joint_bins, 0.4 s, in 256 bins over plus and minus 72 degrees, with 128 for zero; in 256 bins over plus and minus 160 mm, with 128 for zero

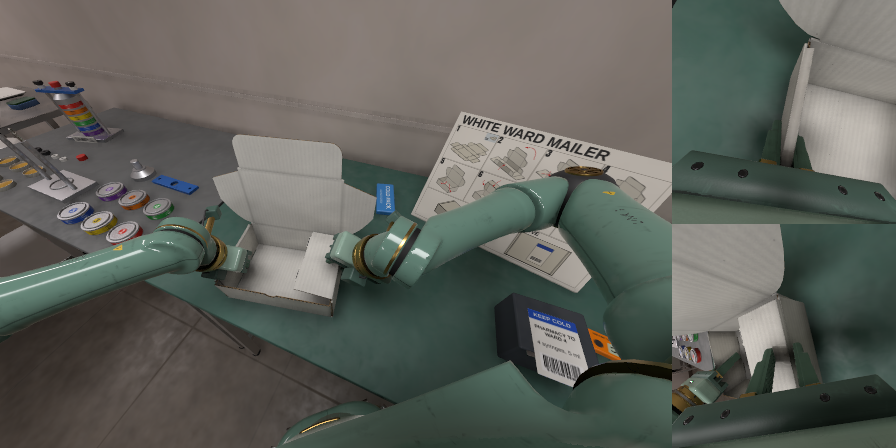R joints 80 45 -94 143 63 -94 163, 391 -97 96, 53 27 -80, -40 -76 -52, 26. L joints 75 41 -89 112 73 -79 73, 497 119 28, 39 -19 -90, -45 -89 0, 9. Torso joints 328. Base. Head -16 48. Camera 145 -22 503, 64 -18 -74, -27 -96 0

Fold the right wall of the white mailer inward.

136 117 125 120 150 114 132 60 128 128 128 128 128 128 128 14 128 128 128 128 128 128
